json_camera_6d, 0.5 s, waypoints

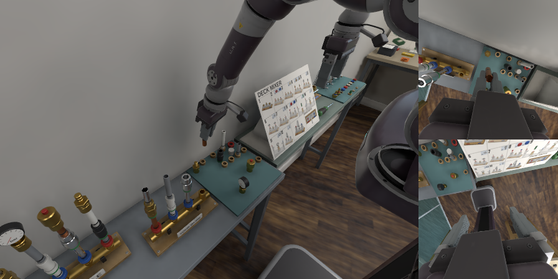R 370 -191 678, -1 76 65, 72 -45 53, 94. L -9 -18 716, -19 64 74, 59 -53 61, 14. Base. Camera 677, 1 -76 -65
{"right": {"position": [0.370, -0.191, 0.678], "rotation": [-0.691, -0.475, 0.546, 0.723, -0.445, 0.528], "gripper": 0.094}, "left": {"position": [-0.009, -0.018, 0.716], "rotation": [-0.782, -0.556, 0.280, 0.592, -0.525, 0.611], "gripper": 0.014}, "base": [0.000, 0.000, 0.000]}

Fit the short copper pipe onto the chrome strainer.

{"right": {"position": [0.370, -0.190, 0.677], "rotation": [-0.691, -0.476, 0.544, 0.723, -0.446, 0.528], "gripper": 0.094}, "left": {"position": [-0.051, 0.030, 0.573], "rotation": [-0.863, -0.470, 0.183, 0.458, -0.577, 0.677], "gripper": 0.000}, "base": [0.000, 0.000, 0.000]}
